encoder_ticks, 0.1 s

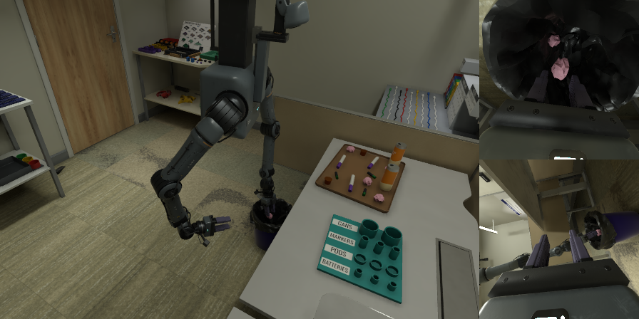R joints -39 24 -48 60 35 66 -72, 32 -145 533, 78 62 -10, -8 -6 -99, 41. L joints 14 22 -111 38 10 -10 81, 185 265 282, 23 -12 -97, 45 89 -1, 43. Torso joints 314. Base. Camera 349 -1094 1581, -23 80 -56, 95 30 4
1609,2319,1497,2733,2442,2797,1233,41,2209,2303,782,2478,2158,1939,2972,43,314,0,0,2048

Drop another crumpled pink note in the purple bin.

1608,2319,1497,2733,2442,2797,1234,41,2210,2303,782,2478,2158,1938,2972,60,314,0,0,2048
